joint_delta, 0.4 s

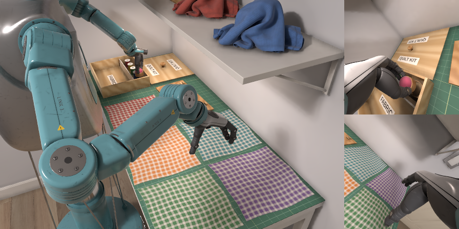R joints -22 67 17 126 50 -62 31, 383 -403 1030, 0 0 -100, 100 0 0, 96, tips 15 -12 123, 21 106 124, 4 106 125. L joints 65 59 -101 104 31 -78 124, 426 393 891, -1 0 -100, -52 -85 0, 32, tips 16 -21 124, 21 -69 125, 4 -69 126. Torso joints 421. Base. Camera 53 -920 1587, 31 74 -59, 91 -41 -4

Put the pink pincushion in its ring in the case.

L475480497464483523512485t500489498i499506498m500506498
